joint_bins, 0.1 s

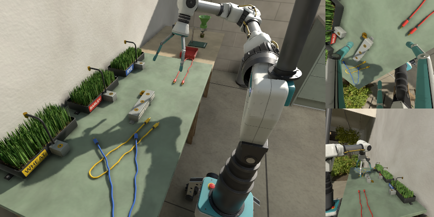R joints 140 80 -119 111 -65 85 20, 446 -281 186, 11 33 -94, -97 -17 -18, 175, tips 0 -96 200, 83 48 200, -83 48 200. Torso joints 272. Base. Camera 175 612 666, 26 -72 -65, -94 -35 2

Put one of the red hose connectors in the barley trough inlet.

127 130 129 127 119 138 129 255 128 128 128 128 128 128 128 128 128 128 128 128 128
